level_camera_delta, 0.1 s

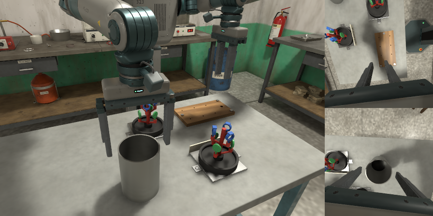R -49 329 388, 0 100 1, -95 0 -32, 128. L 230 283 741, 2 100 -3, -41 4 91, 42. Base. Camera 480, 1 51 86, 100 -2 0

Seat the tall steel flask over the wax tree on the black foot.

R500533500499500500500 L500500500500500500500 B500500500
